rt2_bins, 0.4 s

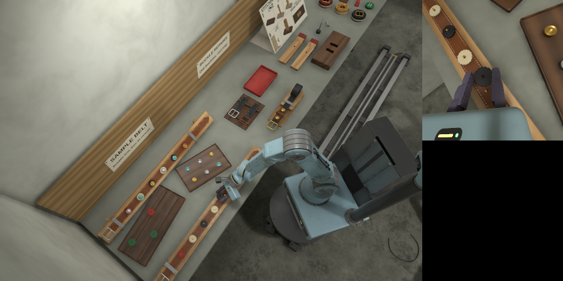R 546 -105 52, 76 12 -64, 16 -99 0, 34. Base. Camera 639 283 1419, -9 -44 -89, -96 29 -5

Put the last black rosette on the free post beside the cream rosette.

0 110 127 126 128 128 128 150 128 128 128
